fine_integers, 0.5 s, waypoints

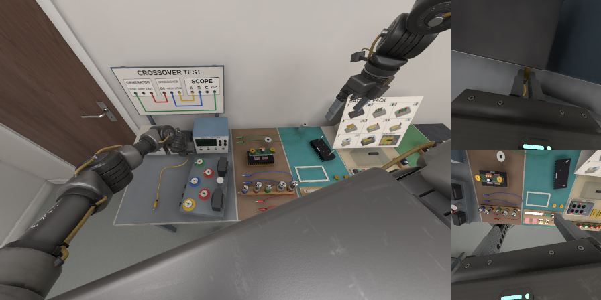R 343 -527 1286, 0 0 -100, 0 -100 0, 110. L 646 16 905, 35 -11 -93, -30 -95 0, 10. Base. Camera 112 -23 1620, 54 -20 -82, -34 -94 0
34349,-52748,128638,31405,2,60,11000,64620,1644,90550,30004,-4653,5645,1048,0,0,0

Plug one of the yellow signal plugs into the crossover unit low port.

34811,-52922,128428,31429,-2,-12,11000,64473,1664,90657,29954,-4599,5589,4,57,0,-19
